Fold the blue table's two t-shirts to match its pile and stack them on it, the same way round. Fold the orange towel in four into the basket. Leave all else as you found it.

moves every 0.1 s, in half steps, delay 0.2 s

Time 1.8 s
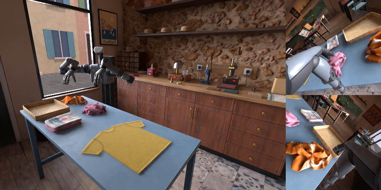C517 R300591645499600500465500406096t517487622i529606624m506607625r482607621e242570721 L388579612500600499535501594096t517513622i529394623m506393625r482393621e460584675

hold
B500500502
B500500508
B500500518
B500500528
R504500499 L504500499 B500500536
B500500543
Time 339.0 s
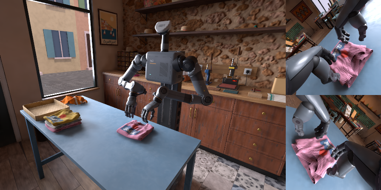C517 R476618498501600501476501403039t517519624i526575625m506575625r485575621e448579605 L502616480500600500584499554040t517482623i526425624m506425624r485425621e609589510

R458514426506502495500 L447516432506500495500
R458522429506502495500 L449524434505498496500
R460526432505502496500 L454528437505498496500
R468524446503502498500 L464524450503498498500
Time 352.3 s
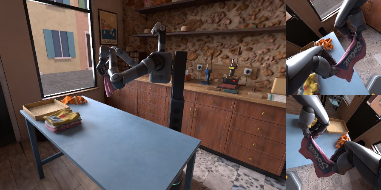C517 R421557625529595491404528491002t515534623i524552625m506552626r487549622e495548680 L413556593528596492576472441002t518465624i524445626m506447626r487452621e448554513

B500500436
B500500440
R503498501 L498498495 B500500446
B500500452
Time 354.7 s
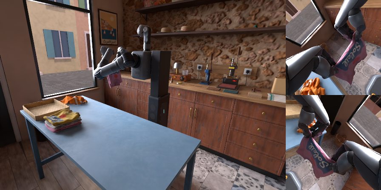C517 R409557701523595481408528528002t514534623i524552625m506552627r487549622e498548724 L389556675523596482548472416002t518464624i524445626m506447625r487452621e391554587

B559500500
B555500500
B549500499
B543500499
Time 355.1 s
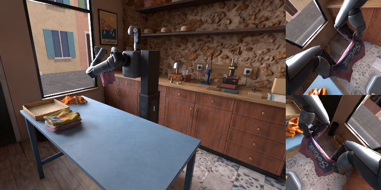C517 R391557716523595481408528528002t514534623i524552625m506552627r487549622e477548740 L371556689523596482548472417002t518464624i524445626m506447625r487452621e371554603

B536500500
B528500500
B520500500
B511500500
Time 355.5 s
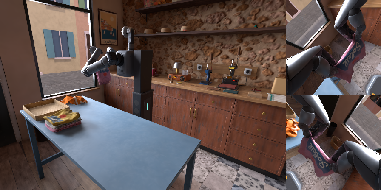C517 R375558728523595481408528528002t514534623i524552625m506552627r487549622e465548750 L355556701523595481547472416002t518464624i524445626m506447625r487452621e358554613

B504500501
B500500505
B500500512
B502500521
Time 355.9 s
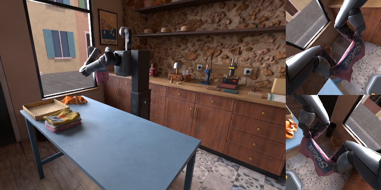C517 R373557729523595481408528528002t514534623i524552625m506552627r487549622e462548752 L353556703523596482548472417002t518464624i524445626m506447625r487452621e356554615

B503500528
R497500502 L492502496 B504500534
B505500539
B505500544
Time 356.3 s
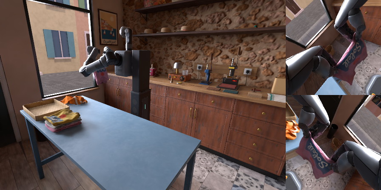C517 R367557723524595482407528522002t515534623i524552625m506552627r487549622e452548752 L348556695524596483553472420002t518464624i524445626m506447625r487452621e357554607

R503498501 B505500550
B506500555
B507500561
R499500503502498499500 L496500495 B507500565
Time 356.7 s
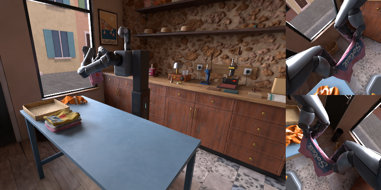C517 R351557706527595486404528506002t515534623i524552625m506552627r487549622e432548749 L338556676527596487565473429002t518464624i524445626m506447626r487452621e360554591

B508500570
R502498499 B508501573
B508501577
L501500494 B509501580
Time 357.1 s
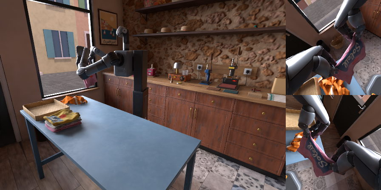C517 R335557682529595493405528486002t515534623i524552625m506552627r487549622e406547740 L328556649529596493578472444002t518464624i524445626m506447626r487452621e368554571

B509501581
B509501583
B509501584
B510501585
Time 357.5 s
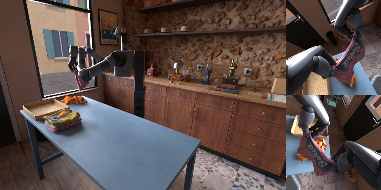C517 R325557653530595499410528466002t515534623i524552625m506552627r487549622e378547723 L325556620530596499588472462002t517464624i524445626m506447626r487452621e383554550

L500498496 B510501585
B509501584
B509501582
B509501580
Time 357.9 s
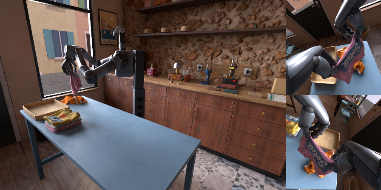C517 R321557617529595507422528444002t516534623i524552625m506552626r487549621e354547698 L329556585529596507595472486002t517464624i524445626m506446626r487452621e403554532

B509501579
B508501576
B508501572
B507501568
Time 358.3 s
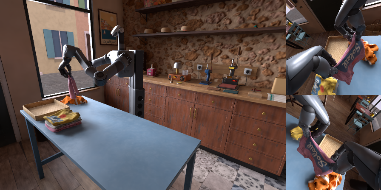C517 R327557580526595515440528425002t516533623i524552625m506552626r487549621e338547670 L344556551526596515595472513002t517464624i524445626m506446626r487452621e426554521

B507501564
R498498506 B507501559
B506501554
R496498504 L500500500 B505501548
